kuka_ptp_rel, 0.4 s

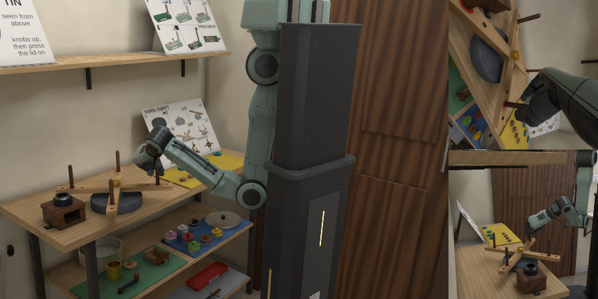R joints -48 -2 127 -48 -93 -8, 469 165 949, 29 -61 -73, 91 41 1, 12, tips 19 34 148, 21 79 150, 8 51 87, -14 49 79. Torso joints 660. Base. Camera -822 855 1504, 75 -59 -30, -61 -79 2

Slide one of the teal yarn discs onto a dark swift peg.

PTP_REL {A1 -3.75, A2 3.38, A3 1.19, A4 -2.42, A5 -5.24, A6 -1.49}
SET_middle({middle_x -0.1, middle_y 1.0, middle_z 3.0})
